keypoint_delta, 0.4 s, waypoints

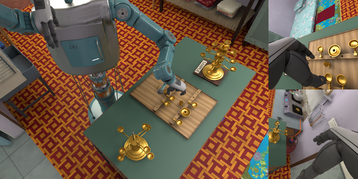R -331 484 579, 0 100 0, 15 0 -99, 96, tips 15 -12 123, 21 106 124, 4 106 125. L 169 930 564, -9 99 11, -99 -10 6, 37, tips 15 -11 124, 15 -82 126, 6 -43 74. Base. Camera 1939, -5 84 54, 100 7 0

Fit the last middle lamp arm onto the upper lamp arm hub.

R500500500 L546527563463485466445497530t500500500i500500500m500500500 B500500500
